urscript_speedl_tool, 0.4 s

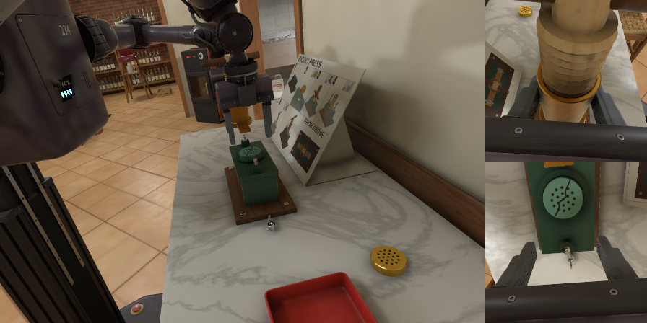R -17 228 585, 0 100 0, 99 0 16, 70. L -43 193 751, 13 53 -84, -99 0 -15, 54. Base. Camera 400, -7 44 89, 99 15 0

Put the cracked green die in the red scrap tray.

speedl(in_tool([0.102, 0.002, 0.056, 0.00, 0.00, 0.00]), a=5) # right
rq_move(92) # right
speedl(in_tool([-0.027, -0.001, -0.041, 0.00, 0.00, 0.00]), a=5) # left
rq_move(154) # left
set_base([0.000, 0.000, 0.000])
